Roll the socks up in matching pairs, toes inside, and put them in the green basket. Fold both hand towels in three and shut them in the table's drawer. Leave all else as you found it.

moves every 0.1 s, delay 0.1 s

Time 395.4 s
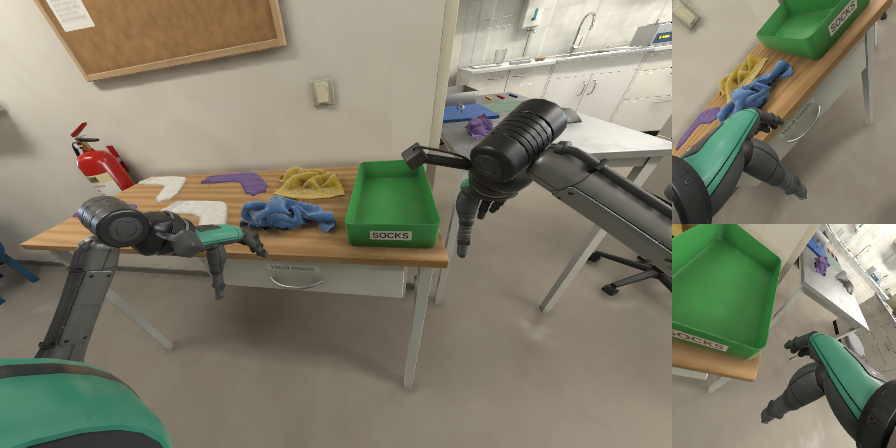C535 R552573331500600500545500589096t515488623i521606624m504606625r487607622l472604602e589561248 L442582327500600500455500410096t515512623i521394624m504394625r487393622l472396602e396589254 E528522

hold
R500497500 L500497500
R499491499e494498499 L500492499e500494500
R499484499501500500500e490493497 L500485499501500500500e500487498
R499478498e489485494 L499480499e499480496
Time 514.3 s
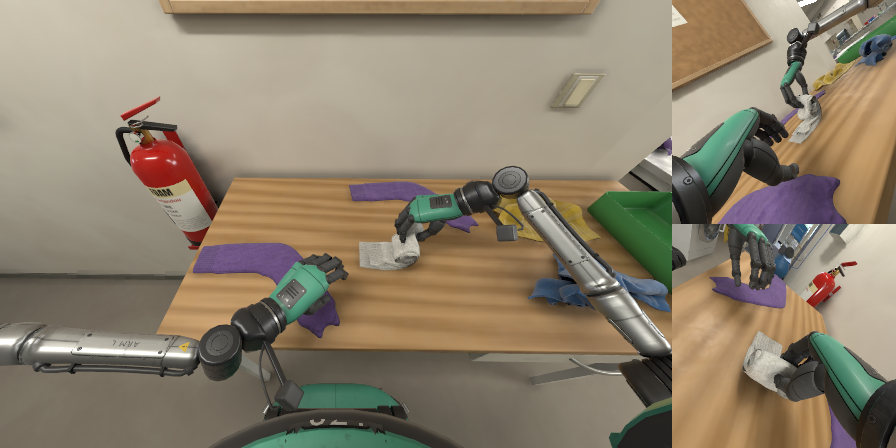C549 R545608329487599503402487516007t516537623i521560625m504559625r487556622l473557609e606583252 L500609300541579546447561442044t515483625i521424625m504424625r487424621l472421609e386560259 E500543

R489496501498498487500t501514495i500490497l500499500
R488498500498498486500
R488499500498498486500r500499500
R487500500499497486500
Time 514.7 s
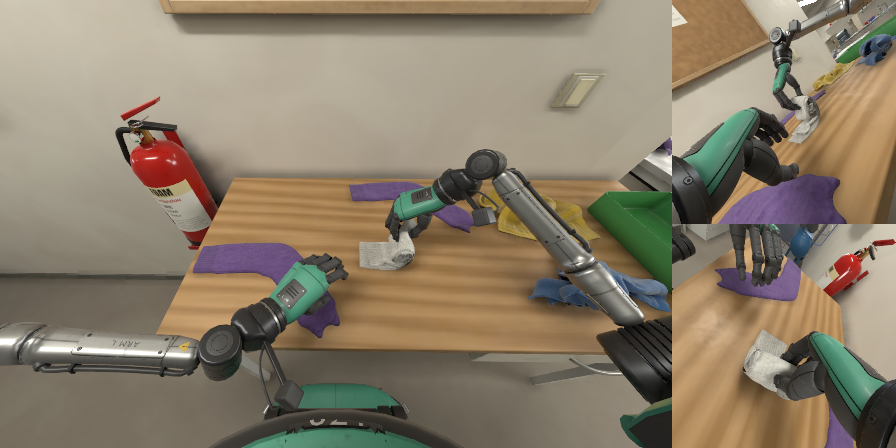C549 R541607329508600499401508514007t516537624i521560625m504558625r487554622l472556609e602580261 L500609300541579546447561442044t515483625i521424625m504424625r487424621l472421609e386560259 E500543

R486501501499497486500
R485501501498498487500
R485501500498498487500
R486501500499498486500
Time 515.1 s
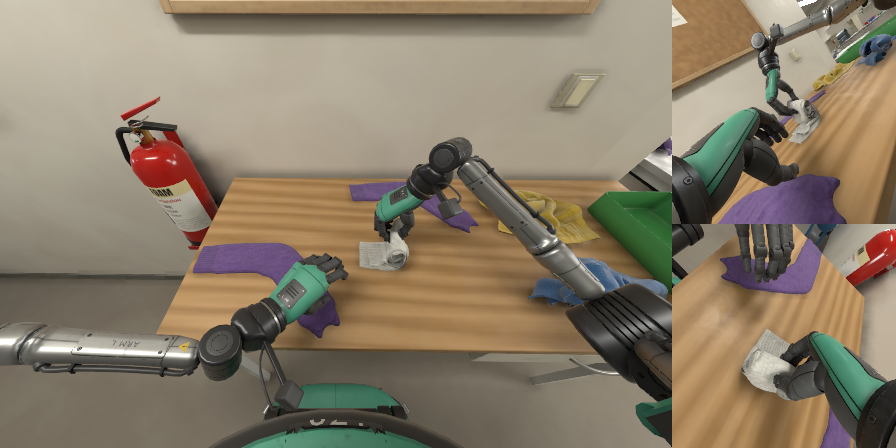C549 R536607329529596497405529510007t516537624i521560625m504558625r487554622l472556609e596578270 L500609300541579546447561442044t515483625i521424625m504424625r487424621l472421609e386560259 E500543

R486502500499498486500
R486504500499498486500l500499500
R486506499499498486500
R487508499499498486500
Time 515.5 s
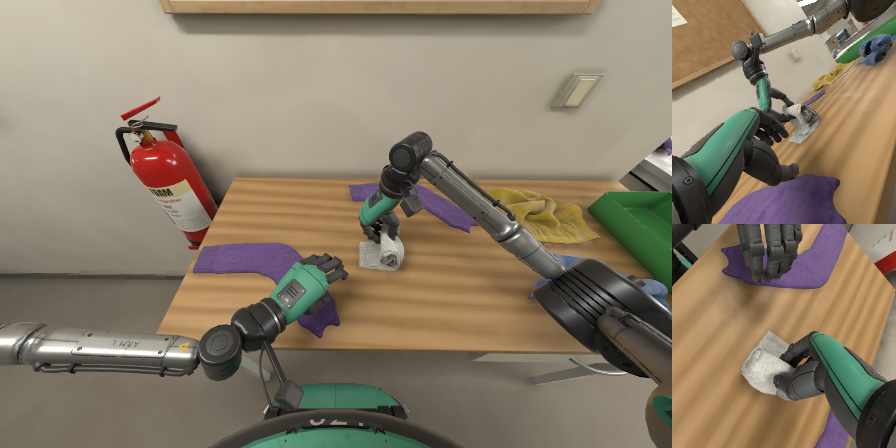C549 R531608330548588497413548507007t516537624i521559625m504558625r487554622l472556609e587577278 L500609300541579546447561442044t515483625i521424625m504424625r487424621l472421609e386560259 E500543

R488510500499498487500e482491514
R489510500499498489500e486488513
R492508500500499492500e489492510
R494506499500499494500
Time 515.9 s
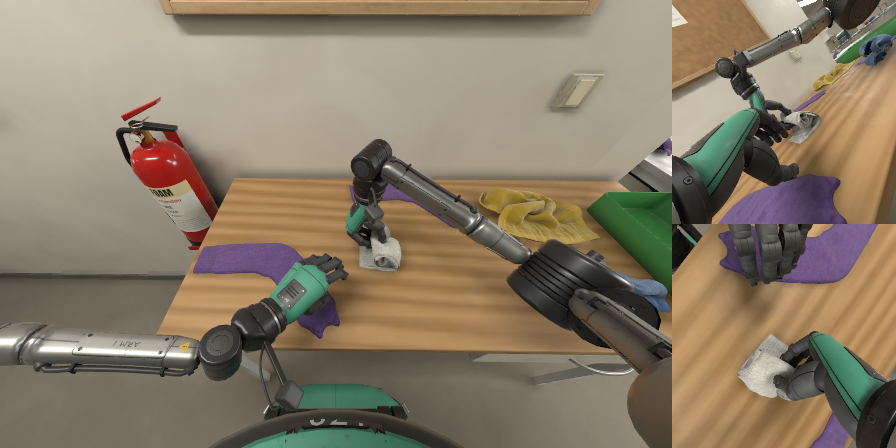C549 R527612330564577497423564503007t516537624i521559625m504558625r487554622l472555609e579573284 L500609300541579546447561442044t515483625i521424625m504424625r487424621l472421609e386560259 E500543

R497503499
hold
hold
hold
hold
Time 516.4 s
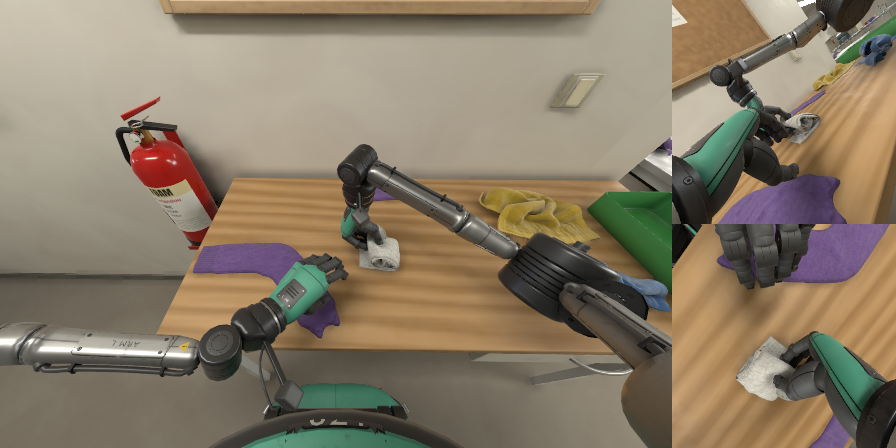C549 R525613329568573498427568503007t516537624i521559625m504558625r487554622l472555609e577573285 L500609300541579546447561442044t515483625i521424625m504424625r487424621l472421609e386560259 E500543

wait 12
R498501500500500499500
R497502500
R495503500500500499500
R494503500500500498500
